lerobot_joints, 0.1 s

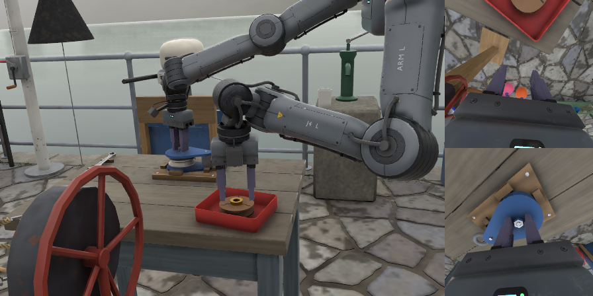R joints 56 -13 23 22 61 -60 57, 632 -210 91, 0 0 -100, 89 -46 0, 27. L joints 0 25 -31 116 61 -114 75, 360 236 132, 0 0 -100, -99 -17 0, 50. Torso joints 613. Base. Camera 190 1068 507, 22 -93 -30, -98 -21 -6
{"right_j1.pos": 55.9, "right_j2.pos": -12.8, "right_j3.pos": 22.7, "right_j4.pos": 22.0, "right_j5.pos": 61.2, "right_j6.pos": -60.5, "right_j7.pos": 56.9, "right_grip.pos": 29, "left_j1.pos": -0.4, "left_j2.pos": 24.6, "left_j3.pos": -31.0, "left_j4.pos": 116.0, "left_j5.pos": 60.8, "left_j6.pos": -114.0, "left_j7.pos": 74.7, "left_grip.pos": 54, "t1.pos": 613.3, "forward.pos": 0.0, "left.pos": 0.0, "turn_left.pos": 0.0}

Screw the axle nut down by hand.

{"right_j1.pos": 53.5, "right_j2.pos": -12.5, "right_j3.pos": 17.2, "right_j4.pos": 25.2, "right_j5.pos": 59.2, "right_j6.pos": -65.3, "right_j7.pos": 33.0, "right_grip.pos": 29, "left_j1.pos": -0.4, "left_j2.pos": 24.5, "left_j3.pos": -31.0, "left_j4.pos": 116.0, "left_j5.pos": 60.8, "left_j6.pos": -114.0, "left_j7.pos": 74.7, "left_grip.pos": 54, "t1.pos": 613.3, "forward.pos": 0.0, "left.pos": -0.1, "turn_left.pos": 0.0}
